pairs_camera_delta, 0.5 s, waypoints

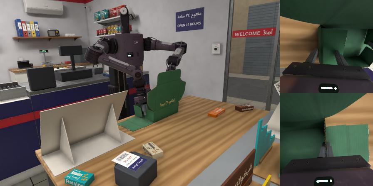R 41 135 1224, 23 97 3, -74 19 -64, 2. L 209 45 1376, -11 99 12, -76 -1 -65, 59. Base. Camera 493, -5 -97 -25

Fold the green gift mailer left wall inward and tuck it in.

R: position x=+1 y=+3 z=-3 rotation rx=+0.1 ry=+0.0 rz=+0.0 grip=-2 | L: position x=+1 y=+3 z=-3 rotation rx=+0.3 ry=-0.1 rz=+0.2 grip=-39 | base forward=+0 left=+0 turn_left=-0.1
